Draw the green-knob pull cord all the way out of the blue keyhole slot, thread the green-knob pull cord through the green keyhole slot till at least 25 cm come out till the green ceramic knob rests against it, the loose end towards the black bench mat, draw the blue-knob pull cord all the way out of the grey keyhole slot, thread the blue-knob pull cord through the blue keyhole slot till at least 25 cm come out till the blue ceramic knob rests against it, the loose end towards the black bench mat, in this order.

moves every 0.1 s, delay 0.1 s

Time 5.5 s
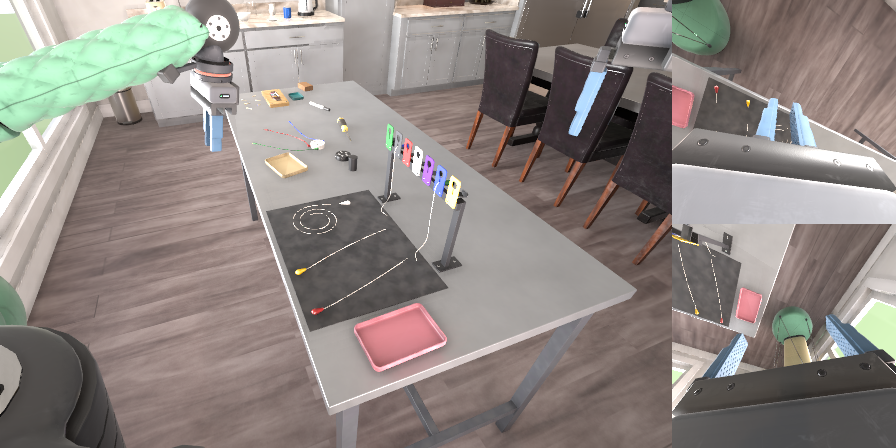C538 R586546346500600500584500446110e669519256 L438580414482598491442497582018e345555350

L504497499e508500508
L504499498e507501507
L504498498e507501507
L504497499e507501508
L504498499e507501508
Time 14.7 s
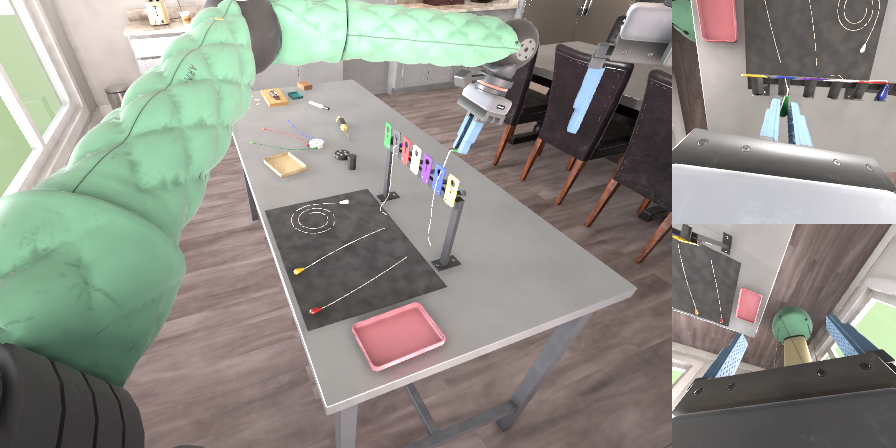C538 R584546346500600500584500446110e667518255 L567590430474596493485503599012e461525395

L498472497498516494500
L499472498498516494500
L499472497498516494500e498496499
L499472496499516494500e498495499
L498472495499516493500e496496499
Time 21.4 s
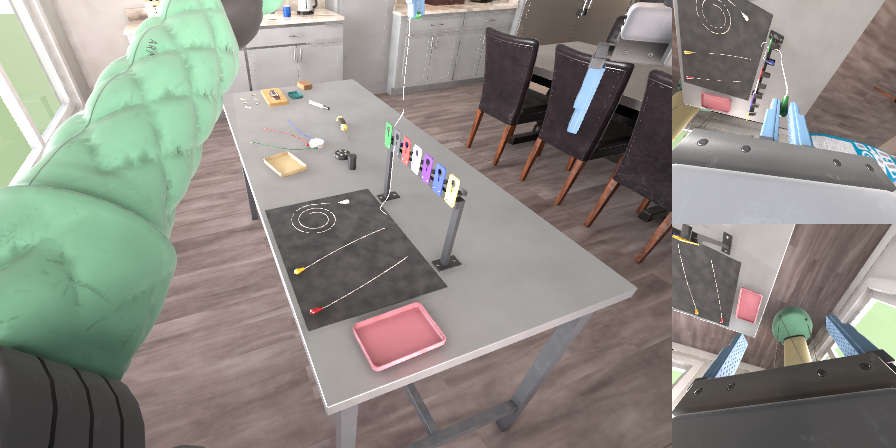C538 R584546346500600500584500446110e667519255 L545534484515599498585488551012e456515393

L494499495
L494500495
L494500496
L494500496
L494501496
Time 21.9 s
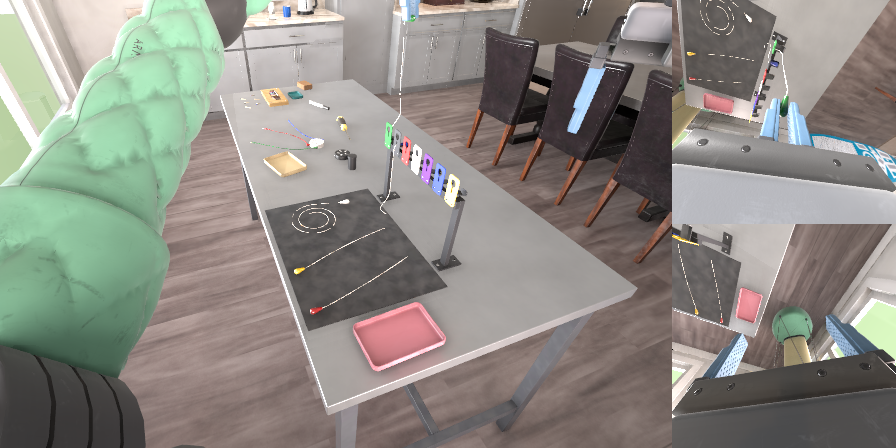C538 R584546346500600500584500446110e667519255 L542535483515599498585488551012e451515393

L495502495
L495503495
L495503496
L497504497
L498505498
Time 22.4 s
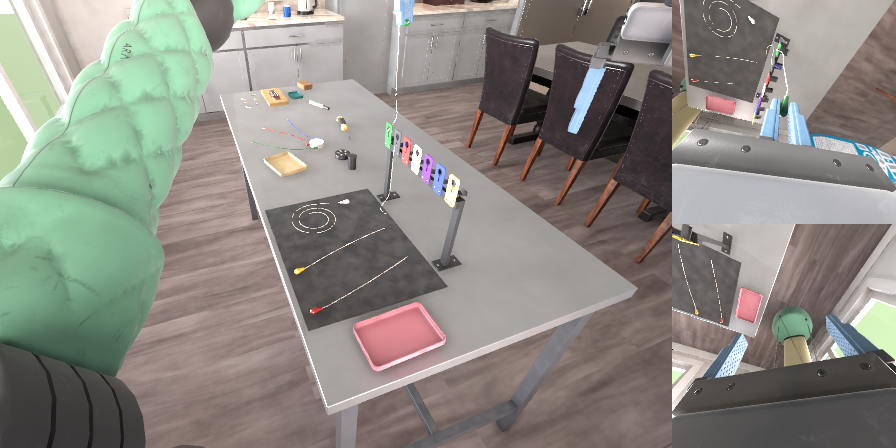C538 R584546346500600500584500446110e668519255 L539537482515599498585488551012e446517393

L497506499
L497506499
L498507499
L499506499
L499506499
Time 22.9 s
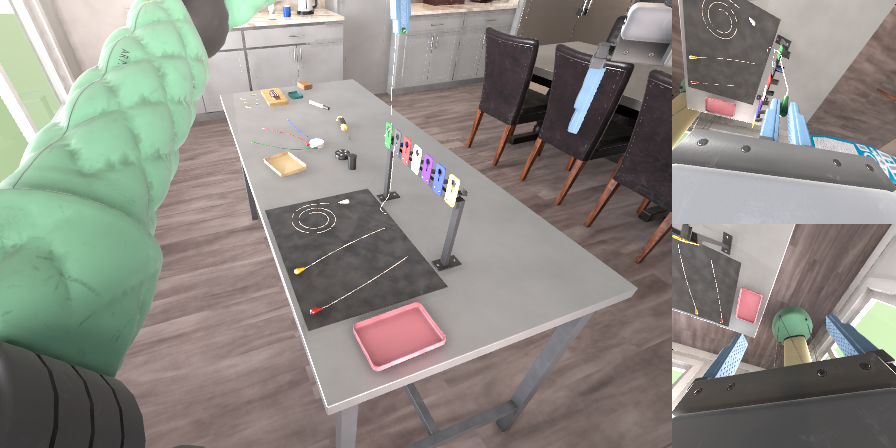C538 R584546346500600500584500446110e668519255 L538542482515599498585489551012e444519394

L500507498
L500508498
L500507499
L500507498e514504502
L501507498
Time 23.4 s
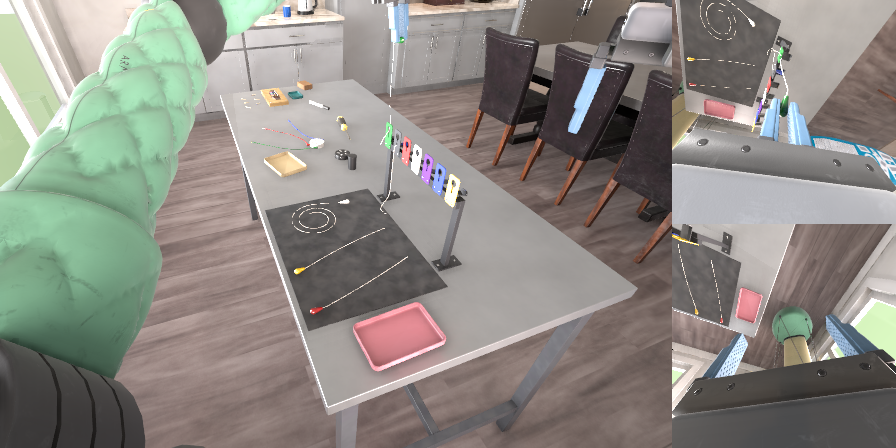C538 R584546346500600500584500446110e668519255 L537547483515599498585489551012e442522395

L500506498
L500508497
L500508498
L500508498
L500508498
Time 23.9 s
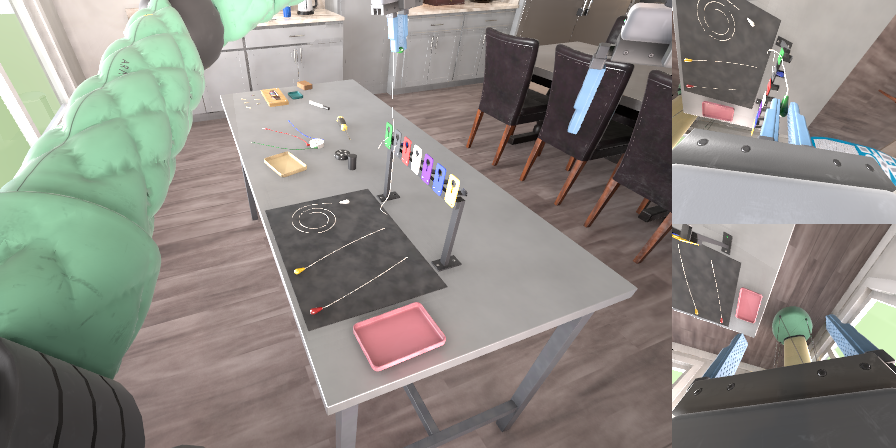C538 R584546346500600500584500446110e668519255 L537552483515599498585489551012e441524395

L500510498
L500510497
L501509497
L501507498
hold
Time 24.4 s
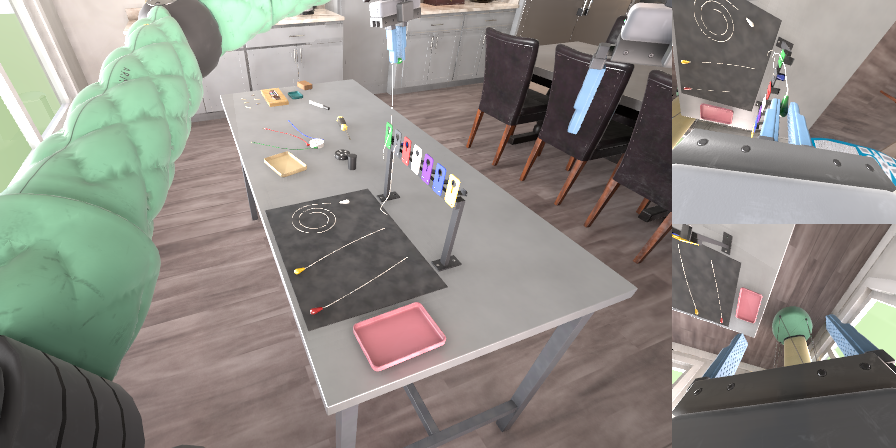C538 R584546346500600500584500446110e668519255 L537558483515599498585489551012e439527395

L500499498
hold
hold
hold
hold
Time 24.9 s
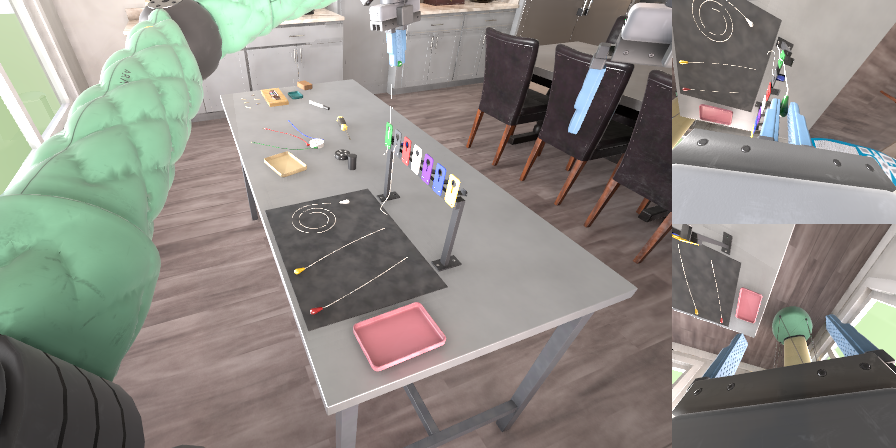C538 R584546346500600500584500446110e668519255 L537559483515599498585489551012e439528396

hold
hold
hold
hold
L501505498499497501500
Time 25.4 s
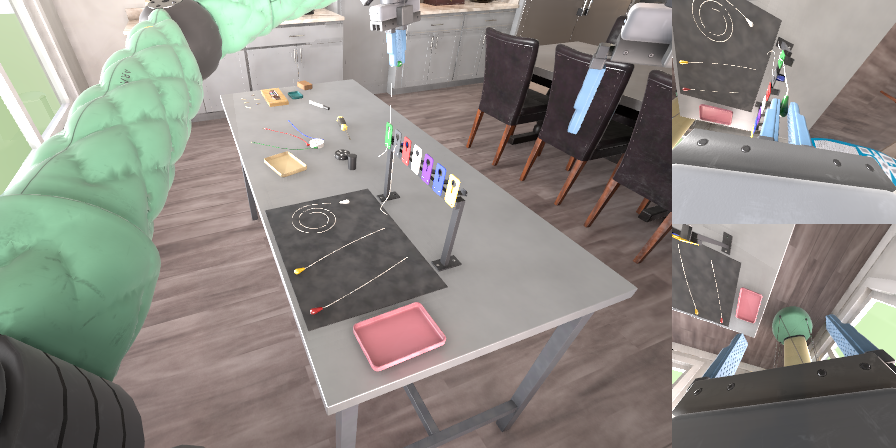C538 R584546346500600500584500446110e668519255 L537559483515599498585489551012e439528396

L502512499498494502500
L502516500498493503500e524505503
L502515500498493504500e523506501
L502514499498492503500e525509504
L502516499498492503500
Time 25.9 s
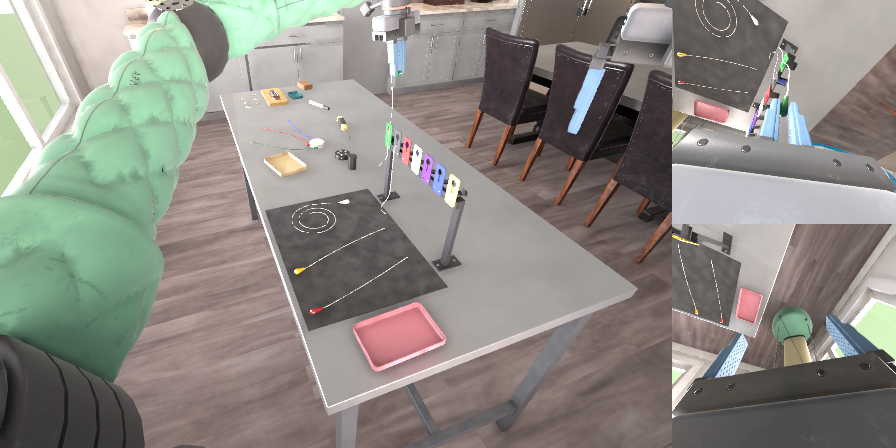C538 R584546346500600500584500446110e668519255 L538566484511599496580494560012e442529396

L502515500498492503500
L503516500499491503500
L505520500500489503500
L507523501502486504500
L507523502503485504500e525510502
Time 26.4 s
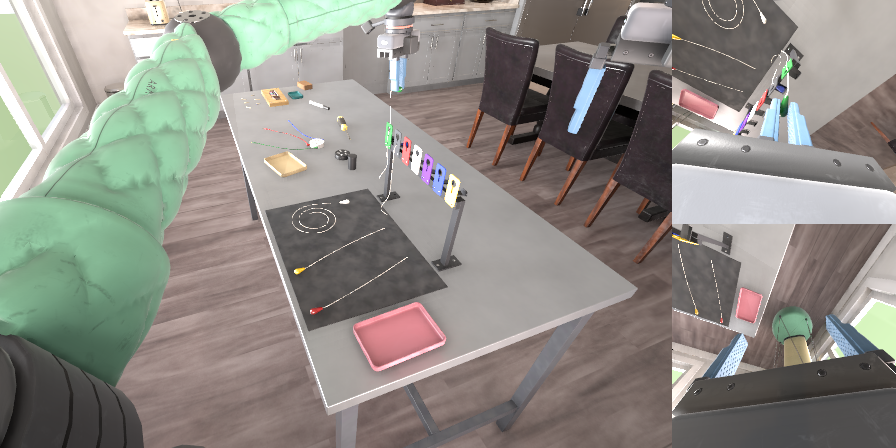C538 R584546346500600500584500446110e668519255 L540577485506600494568500573012e446533397

L507524501503485504500
L507523501503485504500
L507524502502485504500
L507523502502485504500
L506522502503484504500
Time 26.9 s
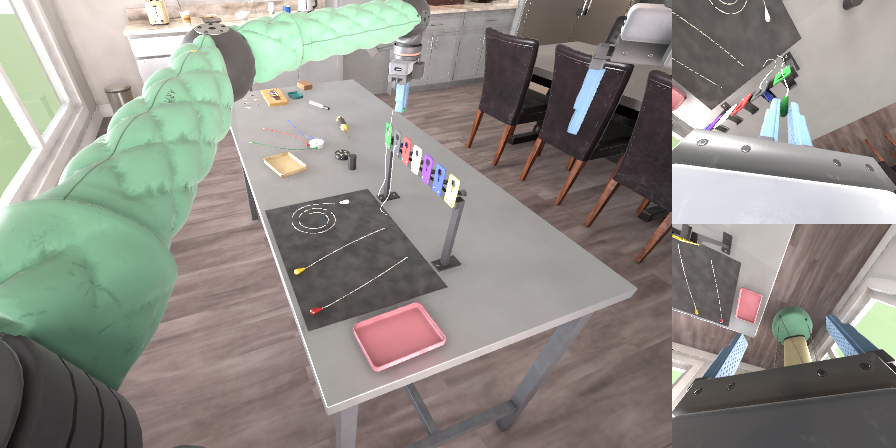C538 R584546346500600500584500446110e667519255 L543590486500600499547501588012e451537398

L504517501503484505500e533509500
L501511500501484507500
L499504500500483507500
L498504499500483508500
L497503500500483508500
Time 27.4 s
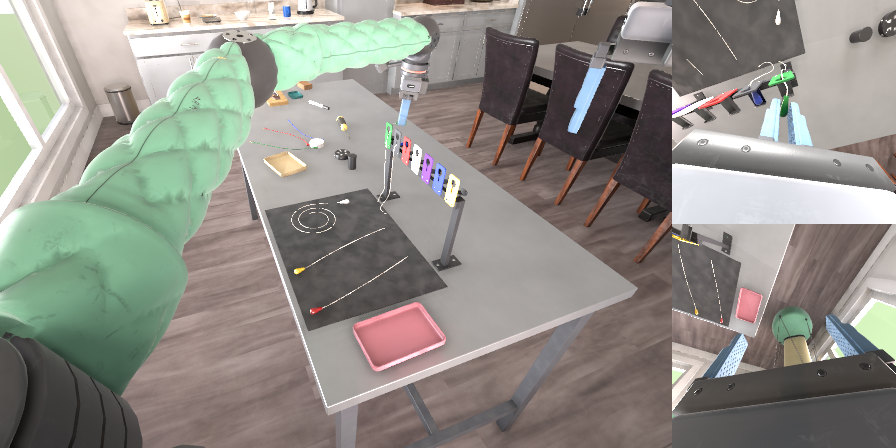C538 R584546345500600500584500446110e667518255 L545600488489599500515502599012e460539397

L498503500500484508500
L498503499500483508500
L498503498500483508500
L497503498500483509500
L497504497500485508500
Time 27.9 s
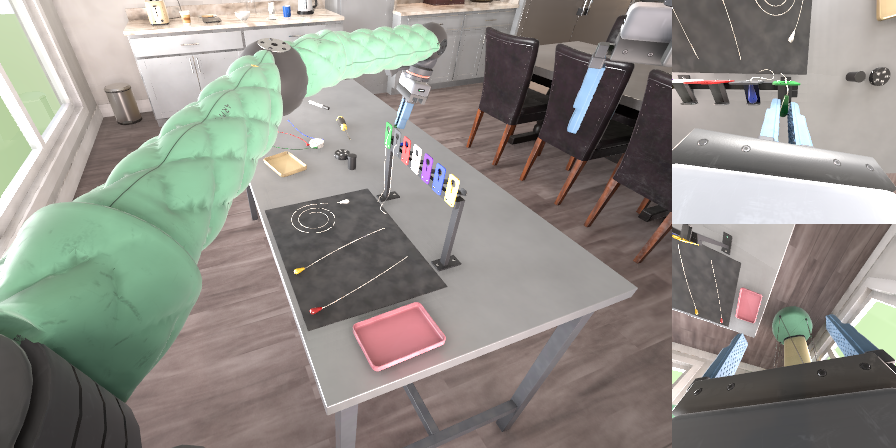C538 R584546346500600500584500446110e667518255 L544603489475597493482502598012e473542396

L495505496500489506500
L492507495500494503500
L492508495500498501500
L493508496e520511495
L496507496e524513496
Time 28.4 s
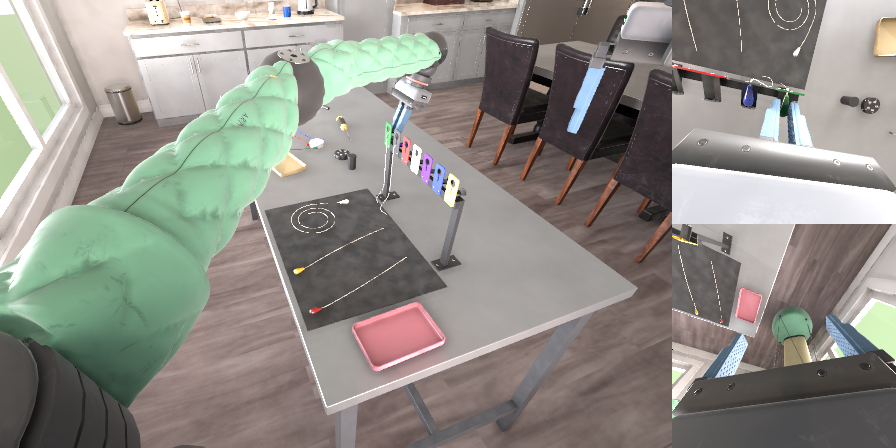C538 R584546345500600500584500446110e667518255 L541607489468594488465500594012e477546395

L499505497e525516495
hold
hold
hold
L499498497
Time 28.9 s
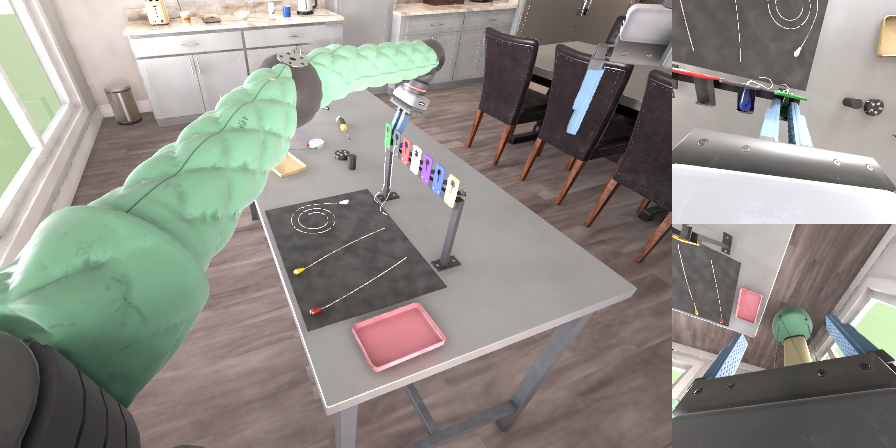C538 R584546346500600500584500446110e667519255 L540610489468594488465500594012e477546395

hold
hold
L499498498
hold
hold
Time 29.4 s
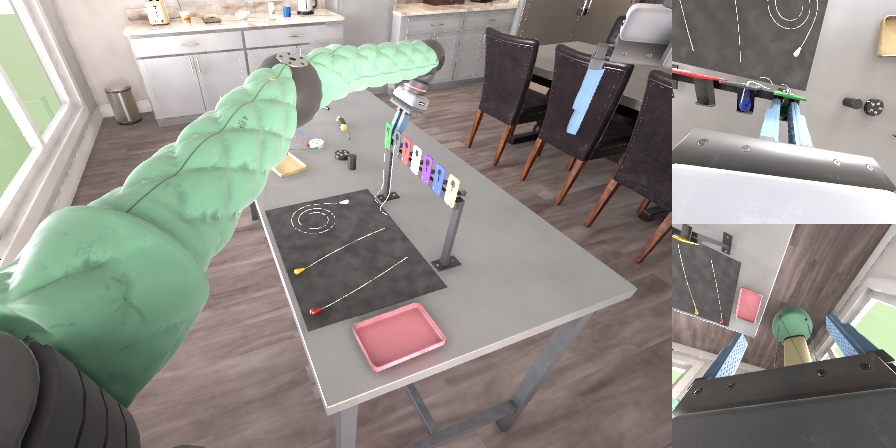C538 R584546345500600500584500446110e667519255 L540610489468594488465500594012e477547395

hold
hold
hold
hold
L499498497501500500512
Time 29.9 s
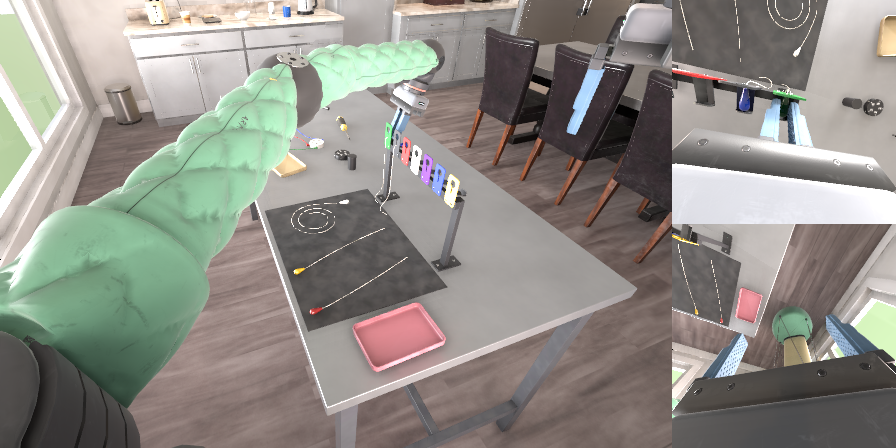C538 R584546345500600500584500446110e667519255 L540610489468594488465500594012e477547395

hold
hold
L499499497
hold
hold
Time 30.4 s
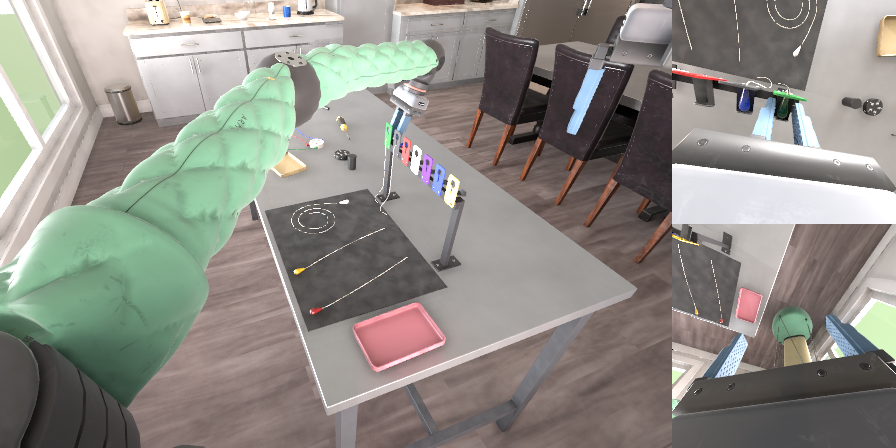C538 R584546345500600500584500446110e667519255 L540610489468594489465500594024e476546396

L500497498
L501491498
L503485497500500500495
L507482492
L510483486
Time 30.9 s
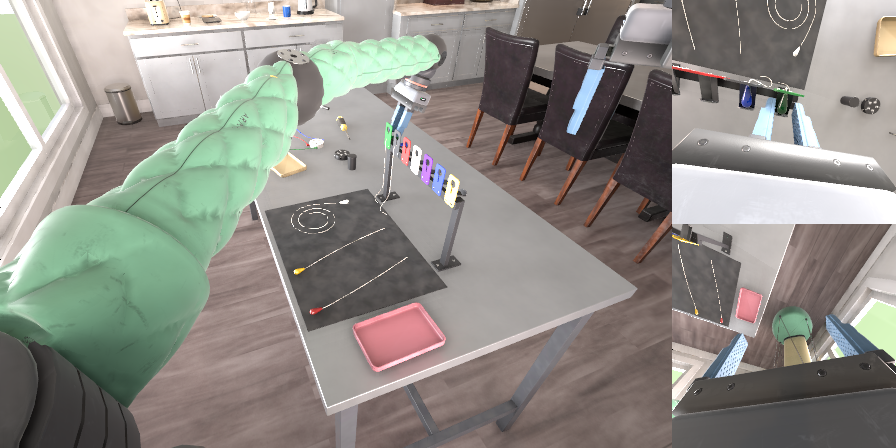C539 R584546345500600500584500446110e667519255 L541607489468594488465500594023e478545395

L511489479
L510496474e507500499
L507502478e508504498
L505504485
L503503492
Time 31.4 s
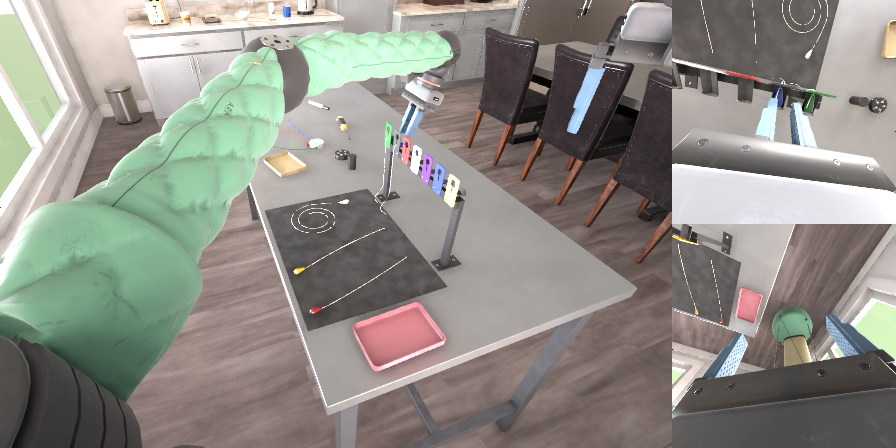C538 R584546345500600500584500446110e667518255 L547604479468594489465499594019e472540396

L501500496
hold
hold
hold
L499500498
L498502497
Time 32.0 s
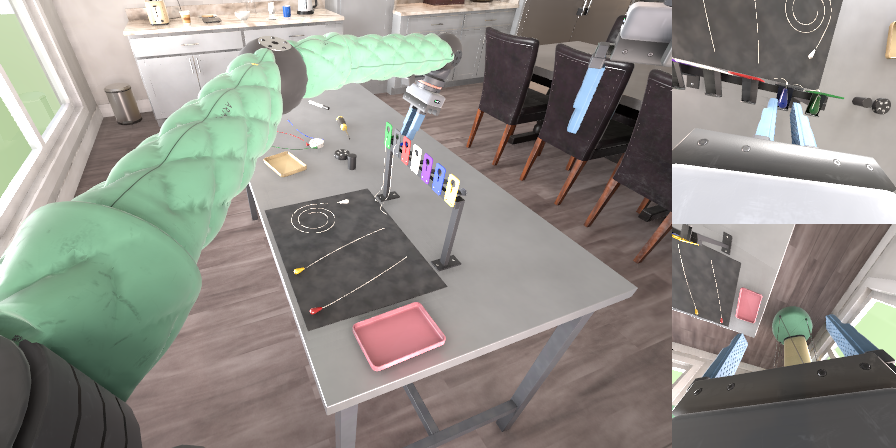C538 R584546345500600500584500446110e667518255 L547605478468594488465500594019e471541396

L497503497
L497503497
L497504497
L498503498
L498503498
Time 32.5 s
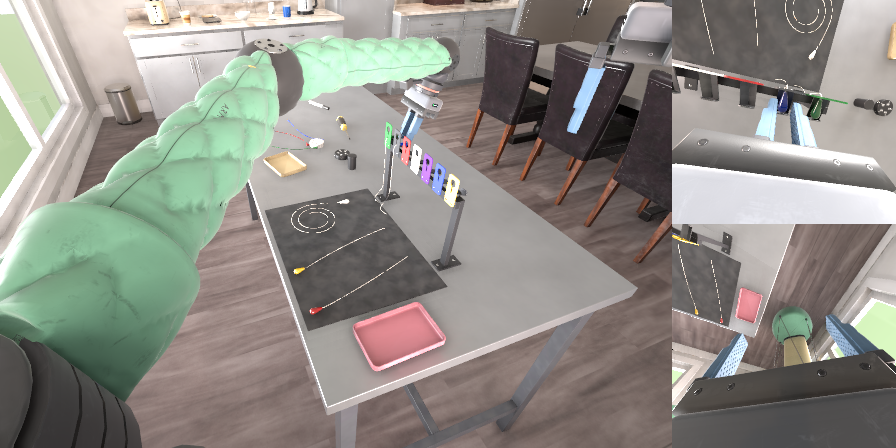C538 R584546346500600500584500446110e667518255 L546608477468594489465500594019e469542397

L499503497
L499503497
L499502498
L499502498
L499503498
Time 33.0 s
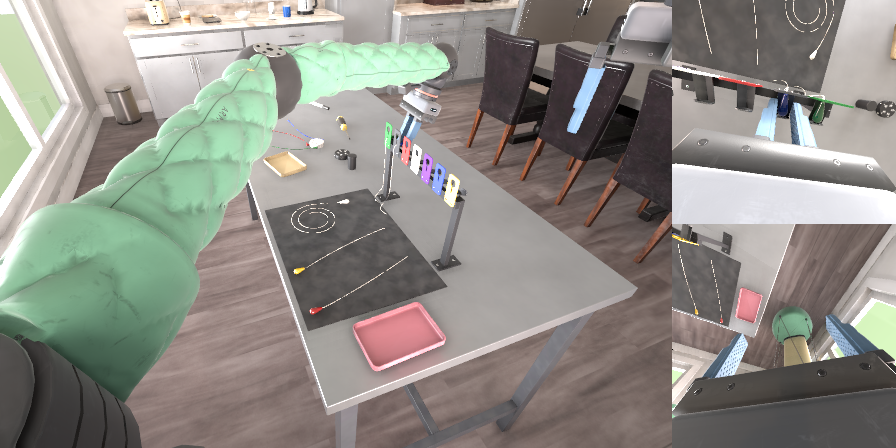C538 R584546346500600500584500446110e667518255 L545610477468594488465500594019e469543397

L499498497
L500498498
hold
hold
hold
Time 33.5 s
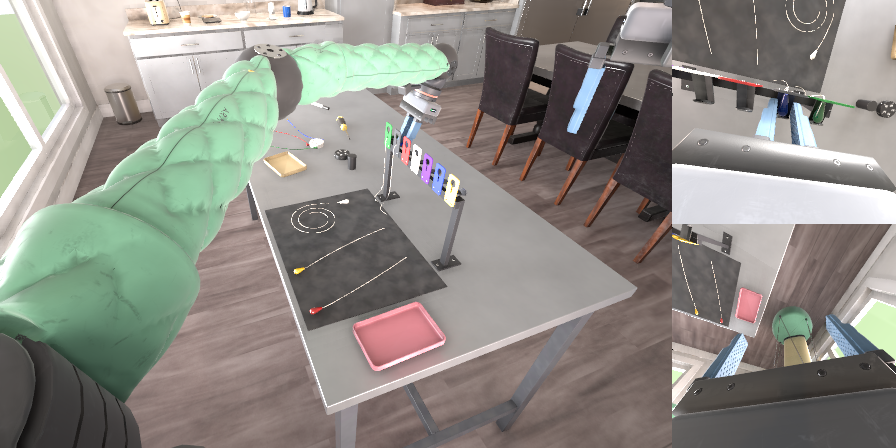C538 R584546346500600500584500446110e667519255 L546610477468594488465500594019e469544397

hold
L499498498500500500495
hold
hold
hold
L500498498500500500495
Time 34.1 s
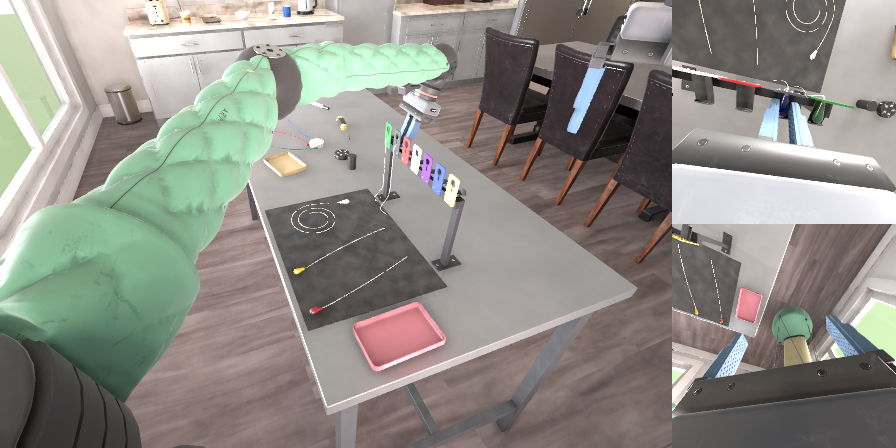C538 R584546346500600500584500446110e667518255 L545610477468594488465500594014e469544397

R500499498
hold
hold
L499498498500500500496
hold
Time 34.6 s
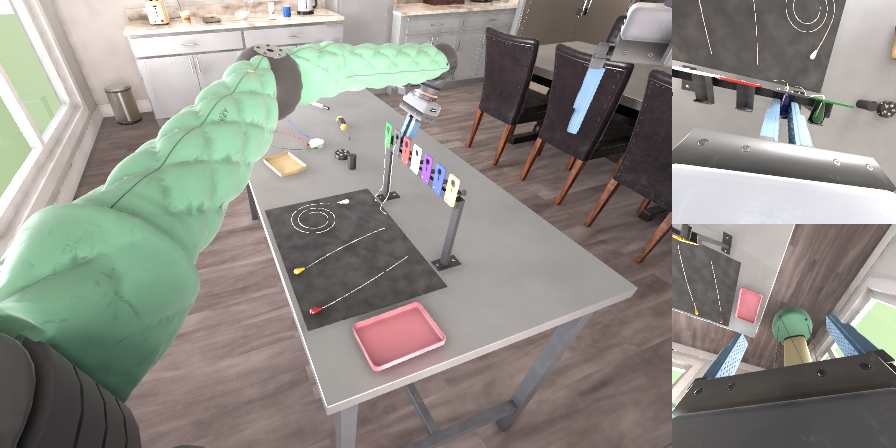C538 R584546345500600500584500446110e667519255 L545610477468594488465500594012e469544397

hold
hold
L500498498
hold
L500494498
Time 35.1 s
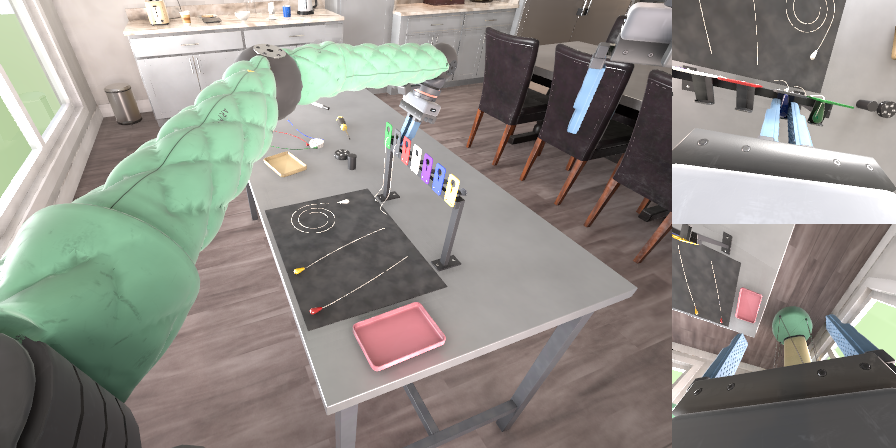C538 R584546345500600500584500446110e667519255 L545610477468594488465500594012e469544397

L500489498
L504482499
L510478501
L512474502500503500500
L511471501499508498500
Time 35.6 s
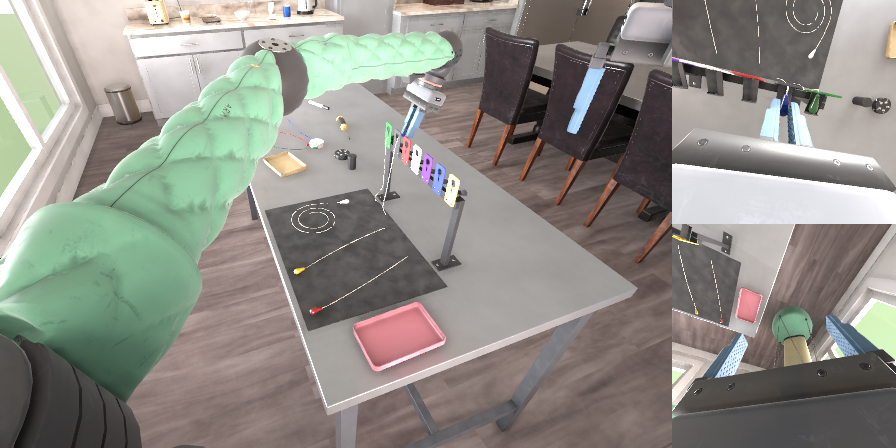C538 R584546345500600500584500446110e667519255 L548603478468594488466501594012e472542396

L505471499499513496500
L500472497499516495500e507491497
L497474496498517495500e504492497
L497474496497517494500e505495498
L498475496497518494500
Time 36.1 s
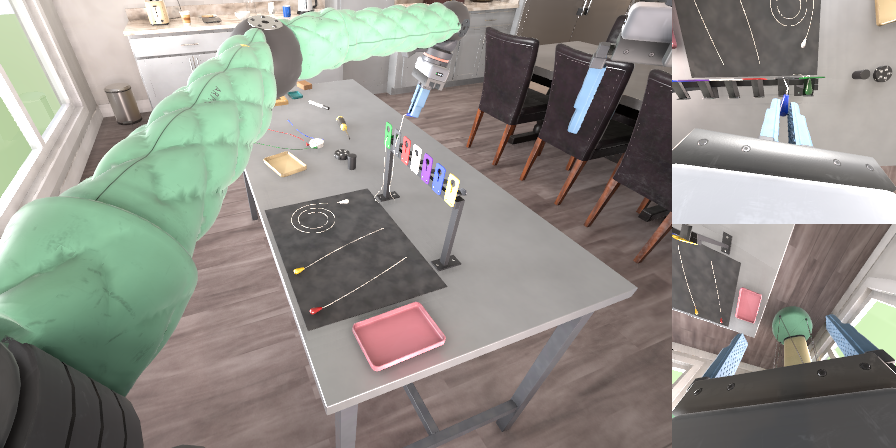C538 R584546345500600500584500446110e667518255 L550590478472596493489504599012e469534395

L498477497498518495500
L498476497498517495500
L499476495498517494500
L498476496498517494500
L498476496497517494500
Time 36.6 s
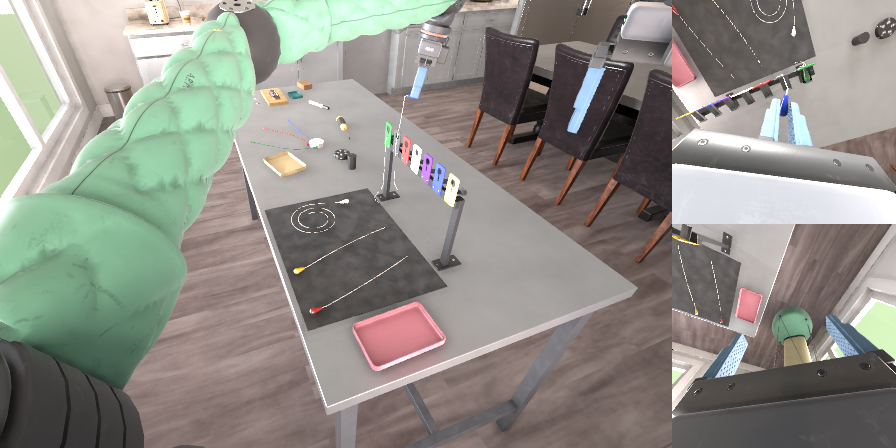C538 R584546346500600500584500446110e667518255 L549576477482598497527508596012e461529396

L499476495497518495500e509496498
L499477495498518495500e508495498
L499475495498517494500
L498476495498517494500
L498475495498518495500
